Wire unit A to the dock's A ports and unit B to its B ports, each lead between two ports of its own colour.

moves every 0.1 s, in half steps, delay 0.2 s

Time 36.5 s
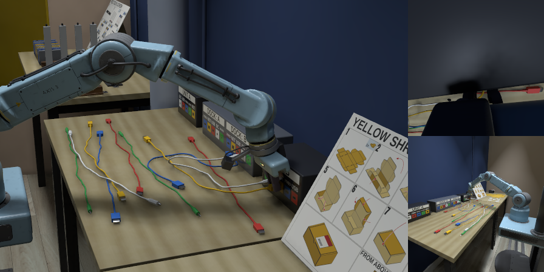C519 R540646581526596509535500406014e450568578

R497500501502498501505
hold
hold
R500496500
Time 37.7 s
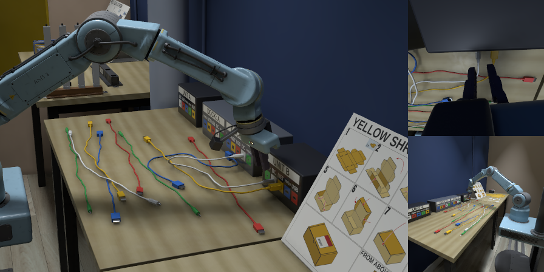C519 R528634591523596516557500418019e440553579

R430502588500462500500
R430502590501462503503
R431500586501462503500
R431500586500462500500
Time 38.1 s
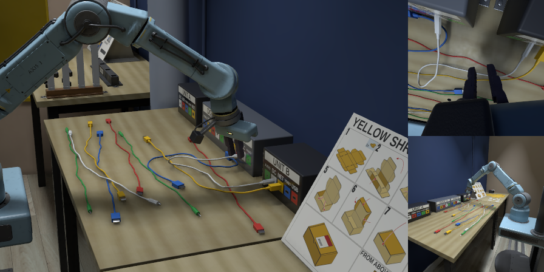C519 R511634612516596521580500440021e434545584

R430500588500462500500
R429502589500462500500
R430502588499462502500
R430500588499462502500
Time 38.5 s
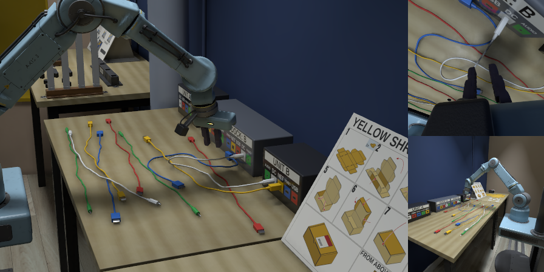C519 R496635631510596525594500465022e429541589

R431502586500464500500
R429502585500464500500
R429502585500462500500
R431504586500462500500
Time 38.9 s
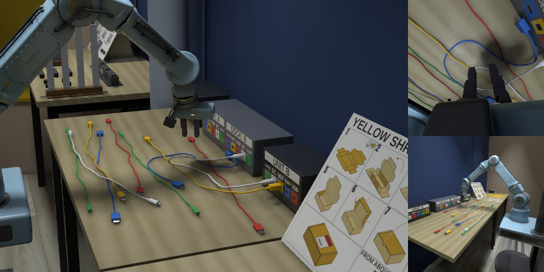C519 R482635647503597526599500489022e426539596

R430506588500462500500
R430506588499462502500
R429508585499462502500
R432510582502464501500
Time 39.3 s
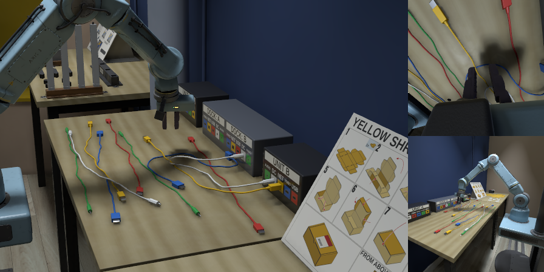C519 R467636666496597525598500518022e424539605

R441508571502470501500
R455506554500476500500
R477504530
hold
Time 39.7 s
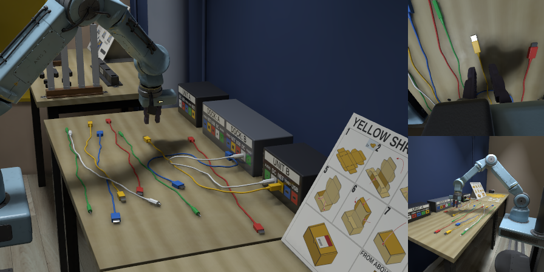C519 R452638683488597523590500544022e424542613

R501500498500500500500
hold
R500502500
R499518502
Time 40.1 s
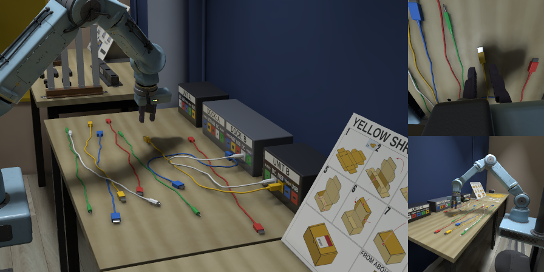C519 R451638685488597523589500545022e424542614

R501536503
R501554503500502500500
R501560503
R499554502
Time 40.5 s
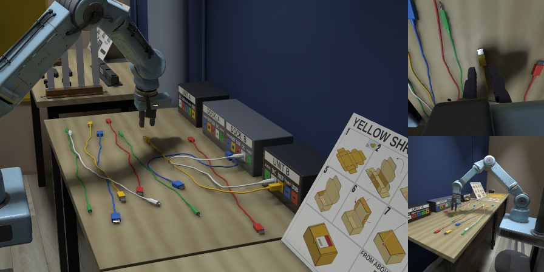C519 R451645685488597523590500544022e426546616

R500540500
R500524500
R500512500
R500506500
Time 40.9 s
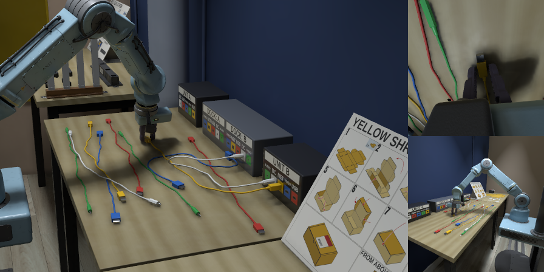C519 R451654685489597523590500544022e430550619

hold
R500504500500500500478
hold
hold
hold
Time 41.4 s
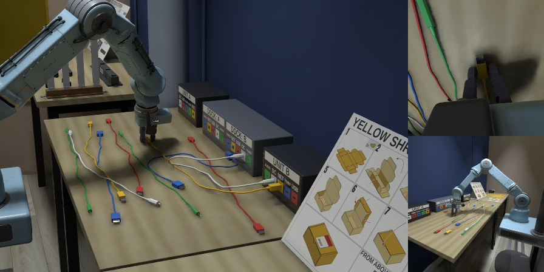C519 R451654685489597523590500544015e430550619

hold
hold
hold
hold
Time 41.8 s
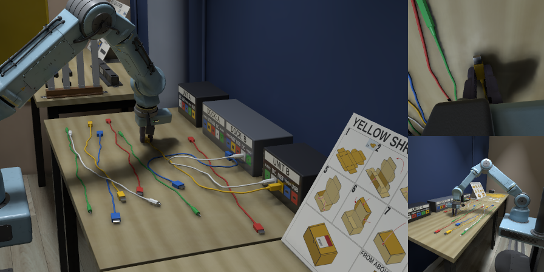C519 R451654685489597523590500544014e430550619

R501480498500504500500
R502454497500510500500
R510436492500522500500
R519436486500532500500
R526444479500538500500
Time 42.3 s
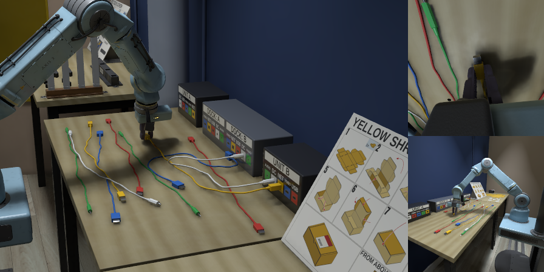C519 R451648685490597524592500539014e426545616

R530456474502538501500
R538470470500538500500
R545482463500538500500
R550492459500540500500
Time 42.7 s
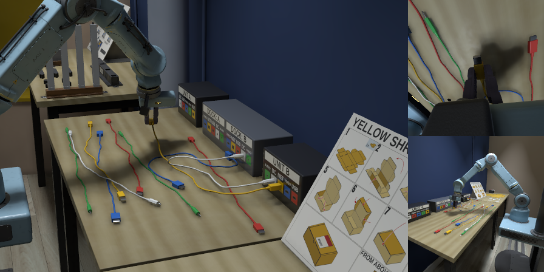C519 R459636679498597526600500508014e421539613

R553498454500540500500
R553498454500538500500
R553500454500538500500
R555502453500538500500
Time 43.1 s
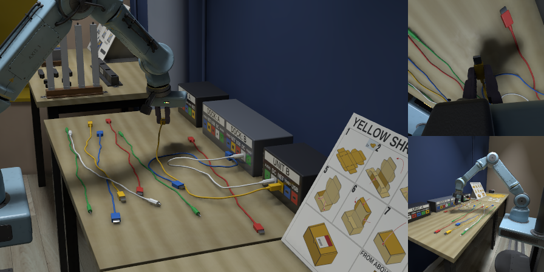C519 R468635671504596526598500482014e420538610

R555500453500538500500
R555500453498540499500
R553500454498538499500
R553500454500538500500
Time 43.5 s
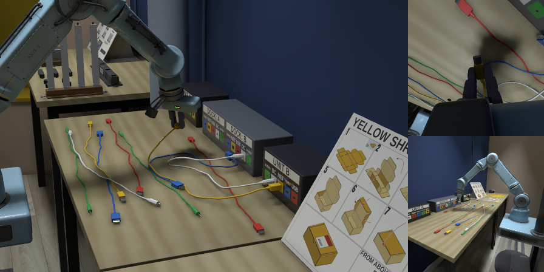C519 R480635661511596524589500455014e422539609

R556500451500540500500
R553502454500538500500
R550504459501538498500
R547512467501538498500
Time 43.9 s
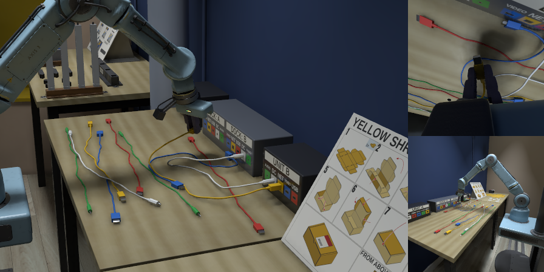C519 R492635651518597519572500431014e424541608

R539522478498534499500
R536534491498532499500
R530540502500530500500
R533536508500526500500
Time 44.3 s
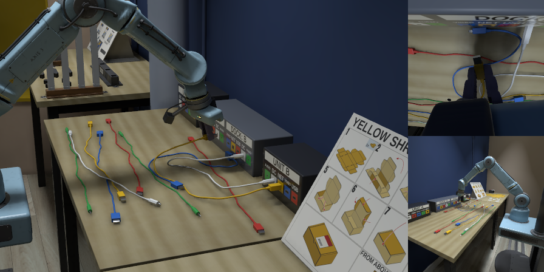C519 R502640645523596513549500413014e428545612

R531526512500518500500
R519514508
hold
hold
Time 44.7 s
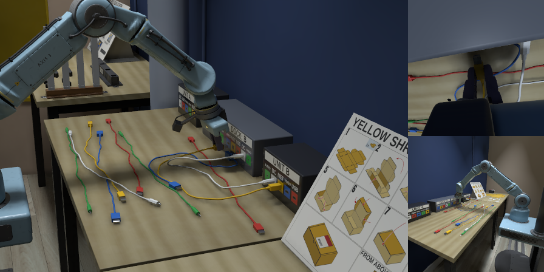C519 R508645646524596510536500407014e432552617

hold
R509500501
R518500502501502498500
R519502504
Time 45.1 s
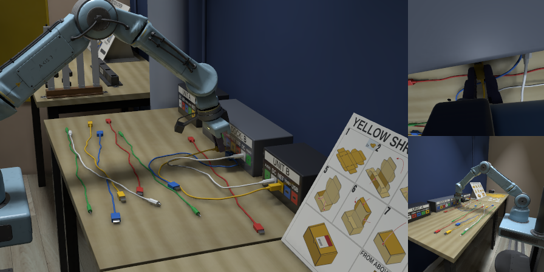C519 R510646647525596510536500407014e432553617

R515500506
R514500507
R514500505
R511500502
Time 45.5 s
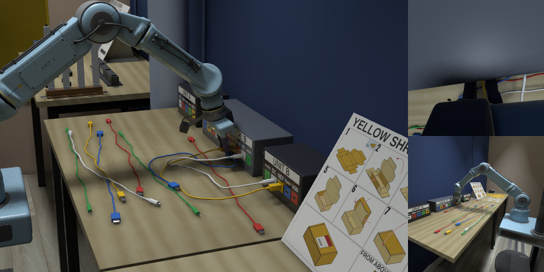C519 R513646648525596510535500406014e434555618

R508500503
hold
hold
R512500504
R515500506
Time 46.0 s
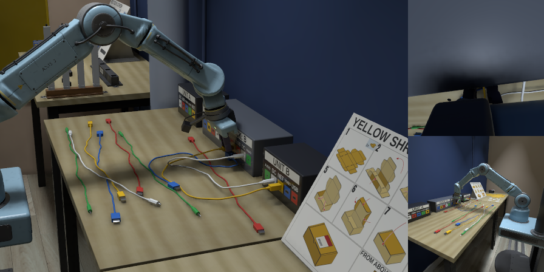C519 R513646648525596510535500406014e435556618

R520500506
R520500506
R520500506
R518500505
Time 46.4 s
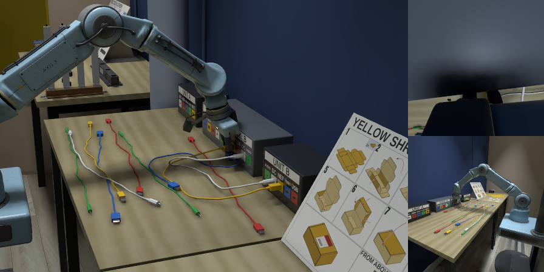C519 R514646648524597509535500406014e436558619

R509500504
R500500500
R498500499
hold
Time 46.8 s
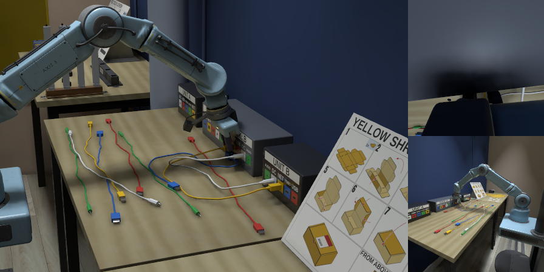C519 R514646648525596509535500406014e435557619

hold
R498500499500500500510
R498500499500500500505
hold
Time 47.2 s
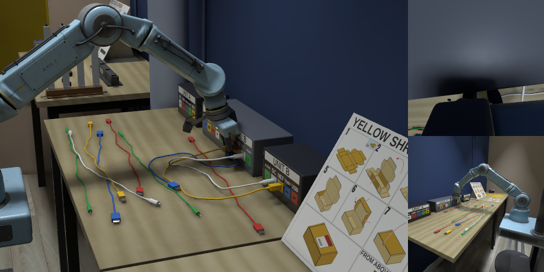C519 R514646648525596510535500406015e435556618

hold
R497488498
R491468499500502500500
R488456499499512502500
R489464498498524503500
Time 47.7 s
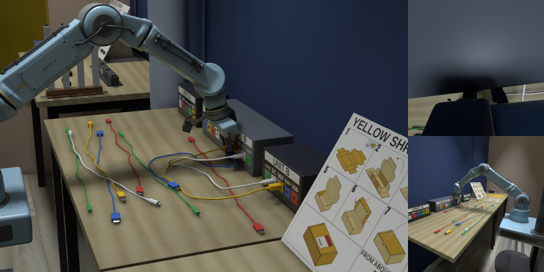C519 R513644648525596510535500406019e433554618

R494478498498532503500
R495480497499536504500
R494482498499538504500
R492484497499536504500
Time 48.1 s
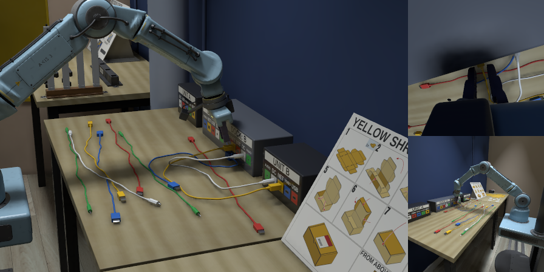C519 R512637648525597504517500401019e429552622

R488490499501536506497
R486496500501536506497
R483504500501536506500
R479506502501536506500
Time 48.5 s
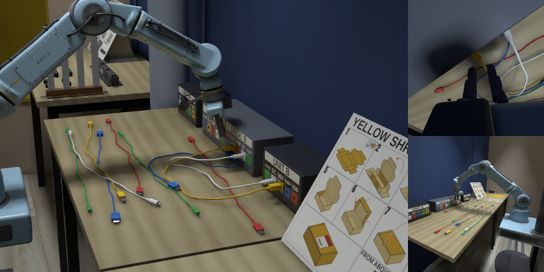C519 R509634647521598498489500401016e427552626

R479508502501538506500
R479508502501536506500
R480508501501536506500
R479508502502536504500e490506522
